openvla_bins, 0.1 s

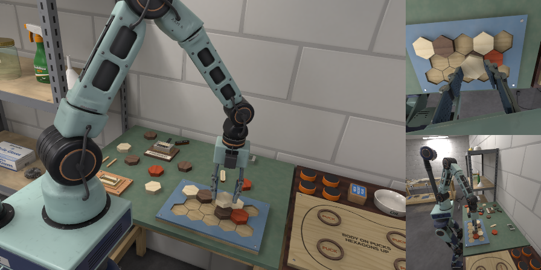R 68 181 903, -9 88 47, 98 15 -10, 51. Base. Camera 657, 8 -88 -47

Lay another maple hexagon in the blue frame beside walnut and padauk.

131 137 121 127 138 133 80 128 128 128
